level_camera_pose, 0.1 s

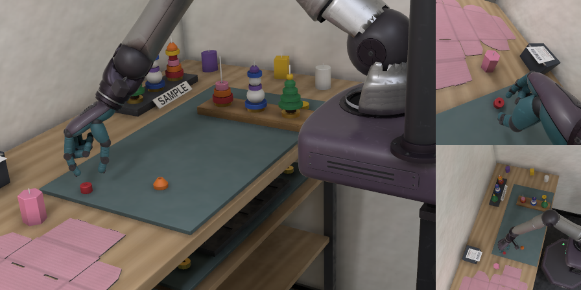R -300 606 1260, 2 98 -17, -99 0 -12, 19, tips 15 23 124, 16 71 126, 6 43 74, -10 40 66, -21 39 60. Base. Camera 1504, -3 41 91, 100 7 0
R425652565502598483401500488019t500500500i500500500m500500500r500500500l500500500 B500500500

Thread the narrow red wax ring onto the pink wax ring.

R423653562502598483401500488020
